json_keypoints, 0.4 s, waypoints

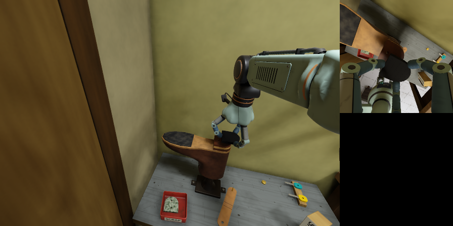R 464 -89 321, 11 -2 -99, -43 -90 -3, 53, tips 0 -34 140, 30 17 137, -30 17 137. Base. Head -9 29. Camera 66 195 668, 86 -14 -49, -16 -99 0
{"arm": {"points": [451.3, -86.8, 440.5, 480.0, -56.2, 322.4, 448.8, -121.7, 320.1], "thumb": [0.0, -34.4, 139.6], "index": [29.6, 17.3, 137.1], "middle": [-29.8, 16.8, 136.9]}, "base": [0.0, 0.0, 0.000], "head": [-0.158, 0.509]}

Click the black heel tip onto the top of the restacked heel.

{"arm": {"points": [488.7, -77.6, 424.0, 500.6, -50.4, 304.2, 475.7, -102.3, 303.8], "thumb": [0.0, -21.1, 134.1], "index": [13.6, 8.6, 130.7], "middle": [-13.6, 8.3, 130.5]}, "base": [-0.1, 0.0, 0.000]}
